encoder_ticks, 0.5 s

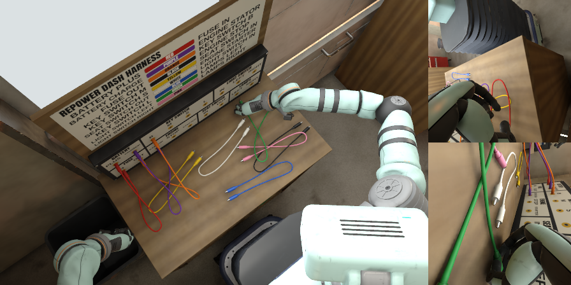R joints 46 62 -49 101 73 -35 -36, 572 -203 1, 60 -7 -79, 17 98 4, 2, tips 14 28 90, 15 48 91, 5 37 55. L joints 58 103 -51 117 138 -70 -96, 445 344 144, 60 3 -80, 52 74 42, 10, tips 14 -23 90, 14 -56 91, 5 -36 63. Torso joints 208. Base. Camera 242 160 1075, 25 -18 -95, -60 -80 0
2574,2749,1488,3203,2877,1645,1633,2,14,28,90,15,48,91,5,37,55,2706,3216,1468,3375,3622,1255,959,10,14,-23,90,14,-56,91,5,-36,63,208,0,0,2048

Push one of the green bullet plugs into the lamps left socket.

2608,2775,1474,3225,2927,1598,1632,0,16,41,84,18,36,85,5,38,53,2706,3217,1468,3376,3623,1256,957,10,14,-23,90,14,-56,91,5,-37,63,208,0,0,2048
